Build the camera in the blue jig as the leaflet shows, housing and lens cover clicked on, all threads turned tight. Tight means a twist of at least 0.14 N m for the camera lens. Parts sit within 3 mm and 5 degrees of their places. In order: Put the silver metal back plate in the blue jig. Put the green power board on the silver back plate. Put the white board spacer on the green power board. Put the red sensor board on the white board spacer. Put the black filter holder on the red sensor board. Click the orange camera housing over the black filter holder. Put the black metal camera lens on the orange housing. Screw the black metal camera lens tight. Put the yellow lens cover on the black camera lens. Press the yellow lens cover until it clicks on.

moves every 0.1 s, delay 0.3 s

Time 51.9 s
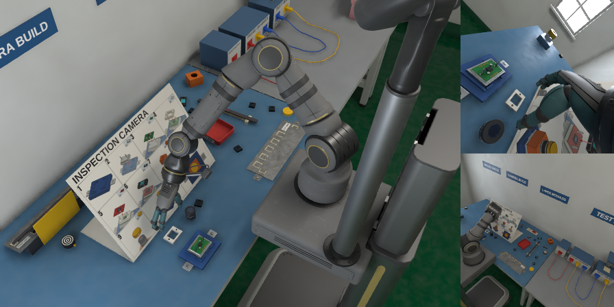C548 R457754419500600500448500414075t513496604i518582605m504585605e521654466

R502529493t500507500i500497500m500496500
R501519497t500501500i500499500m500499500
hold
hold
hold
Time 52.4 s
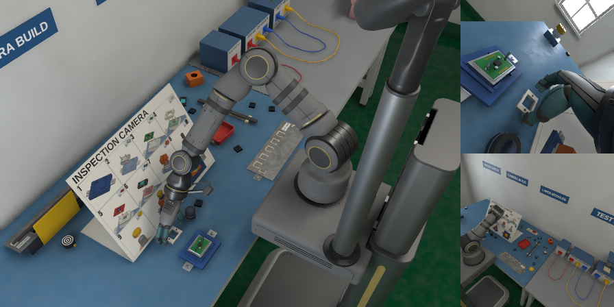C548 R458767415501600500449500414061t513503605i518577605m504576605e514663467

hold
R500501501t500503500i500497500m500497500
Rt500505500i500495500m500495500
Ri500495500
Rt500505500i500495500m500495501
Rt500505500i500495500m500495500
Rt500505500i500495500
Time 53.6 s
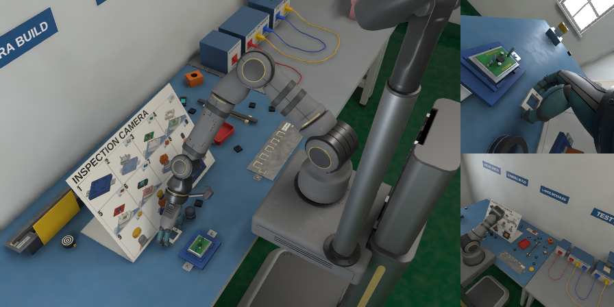C548 R458769414500600500449500414047t513509604i518569605m504568605e513665467

Ri500495500
Ri500495500
Rt500505500i500497500m500498500
Rt501513499i500493499m500496500
Rt502519497i500489498m500494499
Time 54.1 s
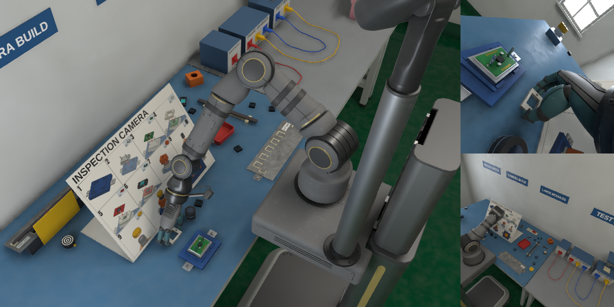C548 R458769414500600500449500414045t513509605i518566605m504567605e513665467

Ri499488498m500494499
Rt501519497i499487498m500492499
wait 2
R501494501
R501484501
R501468501
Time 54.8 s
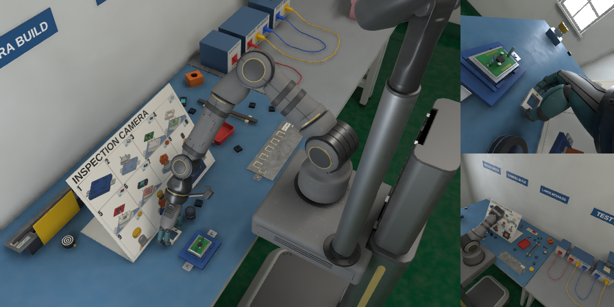C548 R458769414500600500449500414041t513512605i518565605m504565605e513665467

R504456499
R516453491
R532459482
R548469473
R555481469
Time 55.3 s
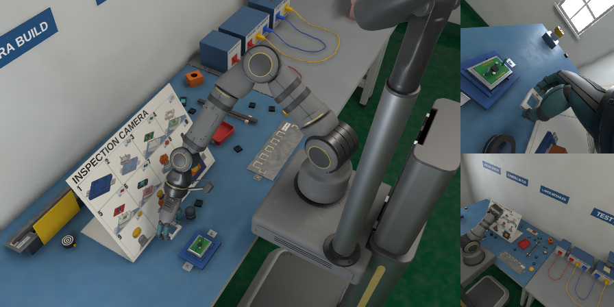C548 R458760414500600500449500414041t513512605i517565605m504565606e517659466

R548497474
R534510482
R519514490
hold
hold
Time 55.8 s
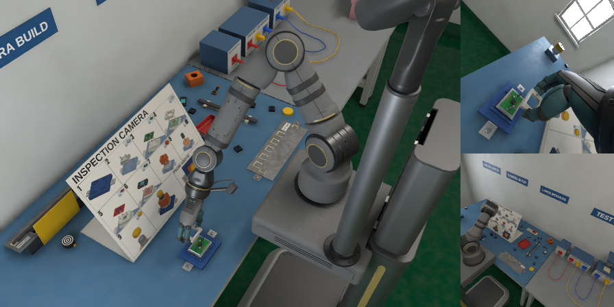C548 R475751405500600500449500414041t513512605i517565605m504565606e528647462

hold
R501500501
hold
hold
hold
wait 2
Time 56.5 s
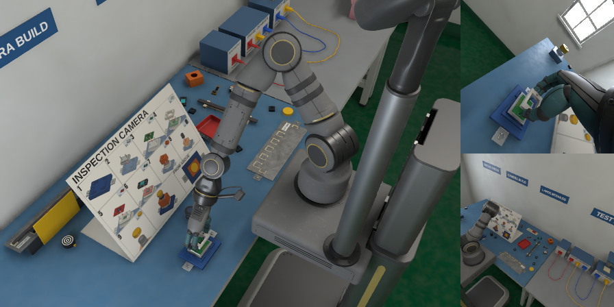C548 R478754403500600500449500414041t513512605i517565605m504565606e526649463

R499501502500499500500
R498503503
R498506503
R499509502500499500500
R500513501
R500516501
R500516501
R500514501
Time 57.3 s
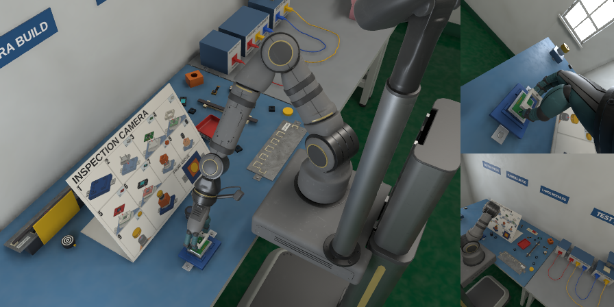C548 R478756403500600500450500413041t513512605i517565605m504565606e525650464

hold
R500505500
hold
hold
R500500501
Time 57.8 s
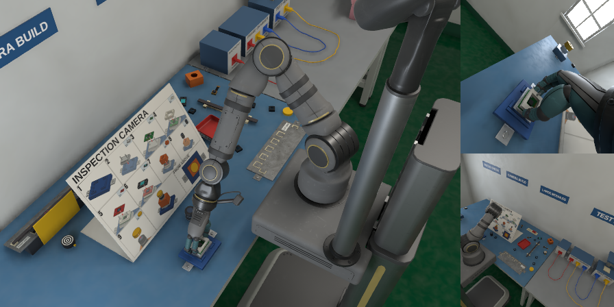C548 R478761404501600500450500413041t513512605i517565605m504565606e521654466

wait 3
Rt501516497i500490498m500494498
Rt500507499i500496499m500497499
Rt500499500i500501500m500501500
Rt500499500
Rt500499500i500502500m500502500
Rt500498500i500502500m500503500
Rt500496500i500505500m500505500
Rt500495500i500506500m500506500
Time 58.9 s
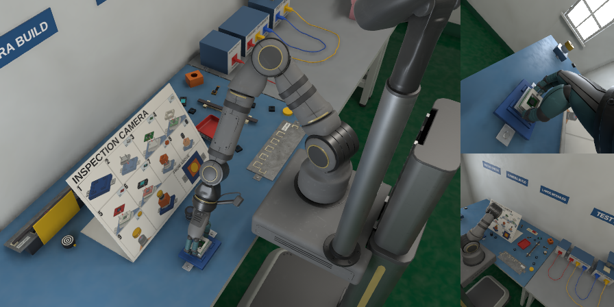C548 R478762403500600500450500413044t513509605i517566605m503566605e521655466

Rt500497500i500504500
Rt500499500m500502500
hold
Rt500501500
hold
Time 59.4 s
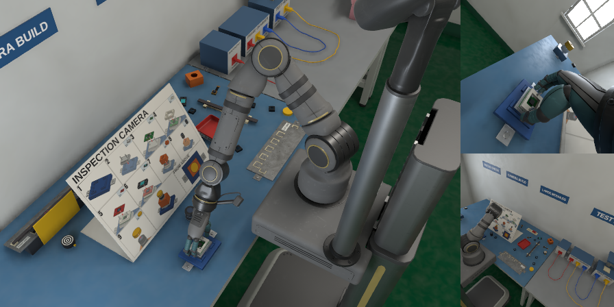C548 R478762403500600500450500413055t512505605i518572605m503573605e521655466

hold
R500490501
R499479502
R496462510500504501500
R493449521500509501500e545463486
R488444537500514500500
R484446551500517500500
R480451561500518499500
R478454567500519500500
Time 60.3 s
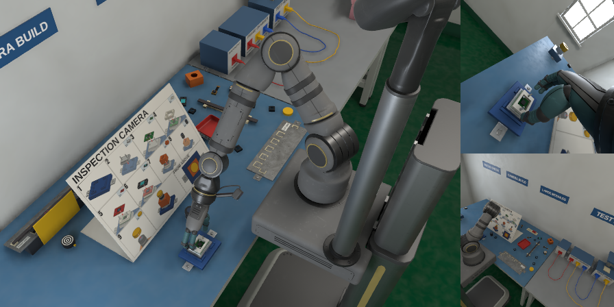C548 R477753406500600500448500415054t512506605i518572605m503573605e528648464

R479455571500519500500
R481455572500520500500
R483455572500520500500
R485455572500520500500
R487455572500519500500
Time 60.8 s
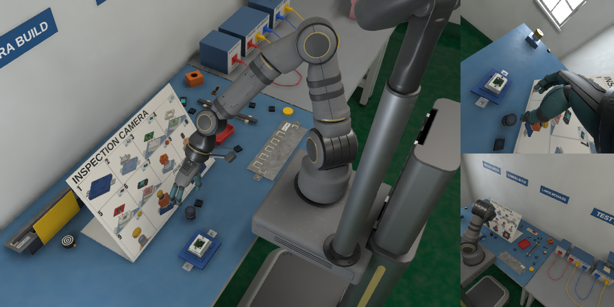C548 R469734427500600500430500429054t512506605i518572605m503573605e546638458

R488455573500519500500
R490455573500519499500
R491455573500520500500
R493455574500520500500
R494457575500520500500
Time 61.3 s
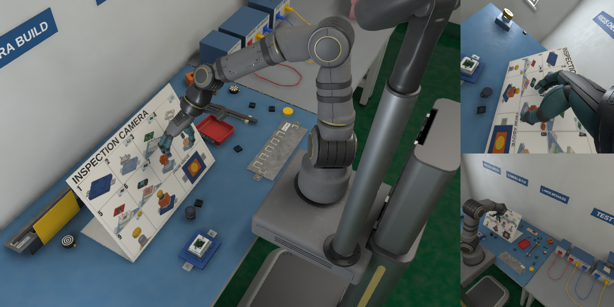C548 R463717454500600500414500449054t512506605i518572605m503573605e552635452

R493462577500519500500
R491470579501519500500
R488484581501520500500
R485499581501520500500
R483518577500520500500
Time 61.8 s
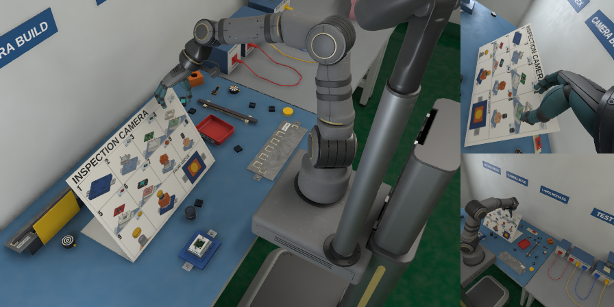C548 R460700482500600499404500472054t512506605i518572605m503573605e552636456

R480535572500519500500
R479550563501519500500
R478560555501519500500
R477567547501520500500
R477572540501520500500
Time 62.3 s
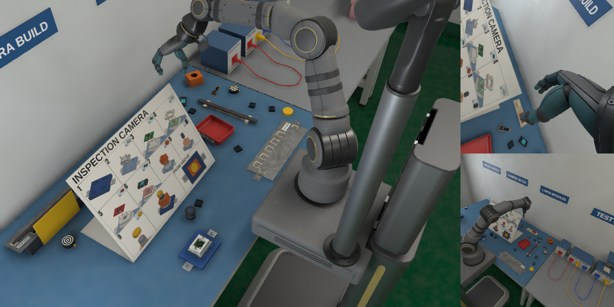C548 R455700511500600499400500498054t512506605i518572605m503573605e545645471

R478576535501520500500
R478578532501519501500
R480579529501519501500
R481577527501519501500
R484569521501516500500
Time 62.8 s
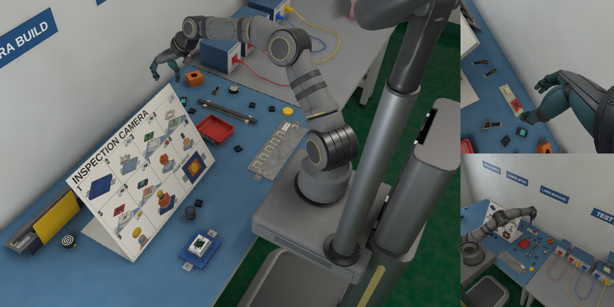C548 R446724530501600499403501523054t512506605i518572605m503573605e533659481

R488556515501513500500
R493537508
R496520503501505501500
R499508501
hold
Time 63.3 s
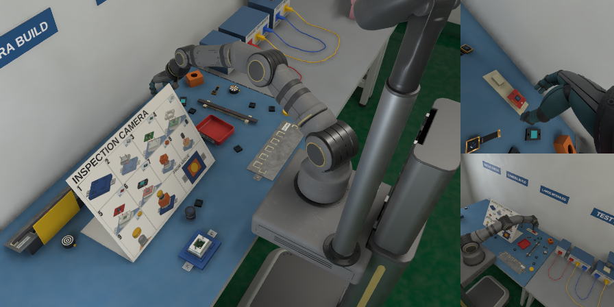C548 R440751540501600499411501545054t512506605i518572605m503573605e521678484

hold
hold
hold
hold
hold
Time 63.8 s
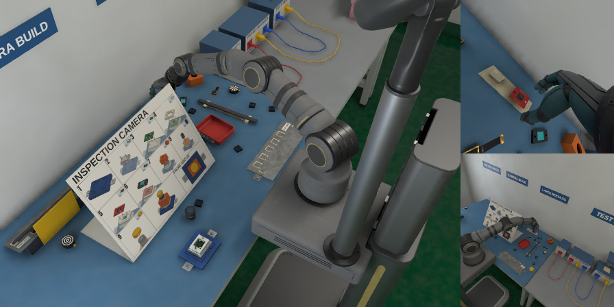C548 R439757541500600500413500549054t512506605i518572605m503573605e519682484

Rt500499500i500501500m500499500
Rt500496500i499505500m500490497
Rt500490500i497511500m501472483
Rt500486499i496514499m501467467
Rt500488498i496511498m501476465
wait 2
Rm501499495
Rt500499500m500500496
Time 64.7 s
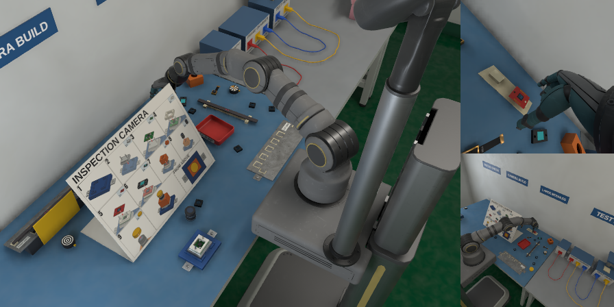C548 R439757541500600500413500549058t512493604i514588604m504539575e519681483

hold
Rt500505501i500497500
R500501500t501511499i500492497
R499502500t500515494i500489491
R498504499t500515487i500491488
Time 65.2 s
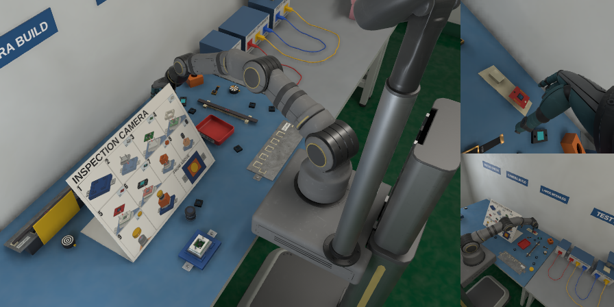C548 R439757541500600500413500549059t512489603i513586605m505536563e519681483

R497506499t500510488i500492488
R497508499t500502499i500499500
R496509499t500499499i500500498
R496509499t499501499i500501500
R496508499t500506497i501495498m500500499
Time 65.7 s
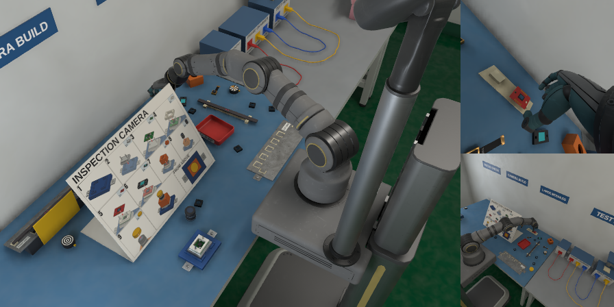C548 R438758541500600500413500549032t513509593i513571594m505536562e519682483

R496509499t500501498i500499498m501500500
R496509499t500500499i500499500
R496509499t500503499i500496499m500500499
R496509499t500499500i500501500m500501500
R496511499t500500499i500500498
